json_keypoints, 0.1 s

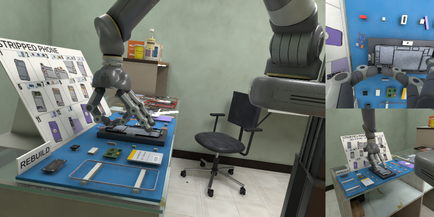R 543 239 47, -3 -1 -100, -96 -26 3, 8, tips 0 -17 158, 30 120 160, 0 14 160, -30 121 161. Base. Camera 192 749 240, 34 -92 -21, -93 -37 10
{"arm": {"points": [547.0, 240.3, 166.5, 556.4, 242.8, 46.1, 529.6, 235.6, 47.1], "thumb": [0.0, -17.1, 158.1], "index": [30.3, 120.2, 160.1], "middle": [0.0, 13.9, 160.0], "ring": [-30.3, 120.7, 160.6]}, "base": [0.0, 0.0, 0.000]}

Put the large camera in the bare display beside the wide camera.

{"arm": {"points": [547.1, 240.5, 162.4, 555.1, 242.7, 42.0, 531.0, 236.2, 42.9], "thumb": [0.0, -15.8, 157.3], "index": [30.3, 119.8, 160.4], "middle": [0.0, 12.2, 159.3], "ring": [-30.3, 120.9, 160.3]}, "base": [0.1, 0.0, 0.000]}
